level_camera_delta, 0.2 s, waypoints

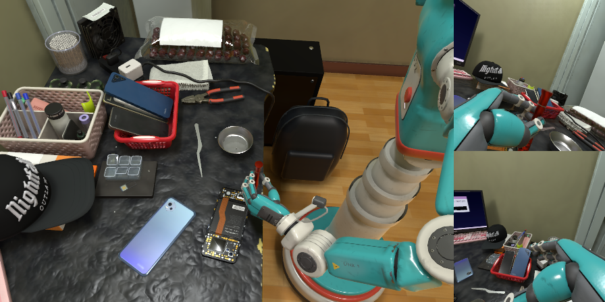R 65 288 686, -17 61 -77, -98 -5 17, 63, tips 10 -8 81, 14 69 82, 3 70 83, -8 70 80, -19 69 68. L 68 531 342, -11 10 99, 96 26 8, 6, tips 13 -26 81, 13 -43 84, 2 -41 84, -8 -38 80, -14 -26 40. Camera 632, 2 80 60, 100 -2 0

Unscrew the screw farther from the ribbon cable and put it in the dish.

R500500500500500500500 L500500500500500500494t498487494i500511497m500506498r500501500l501500500
